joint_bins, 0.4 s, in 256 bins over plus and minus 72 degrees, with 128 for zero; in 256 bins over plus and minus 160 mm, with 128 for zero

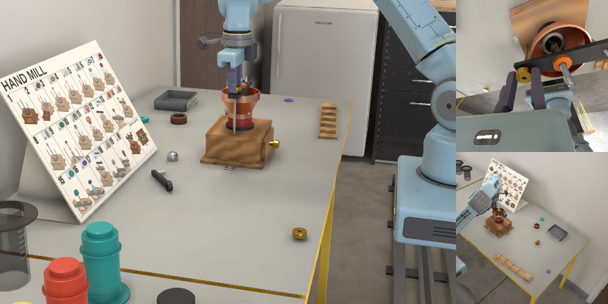R joints 36 41 65 97 -63 81 -160, 560 44 948, -1 0 -100, -7 -100 0, 24. Torso joints 427. Base. Camera 230 1432 1312, 23 -91 -35, -97 -25 2

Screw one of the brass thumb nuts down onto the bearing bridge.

125 123 121 130 136 122 159 59 128 128 128 128
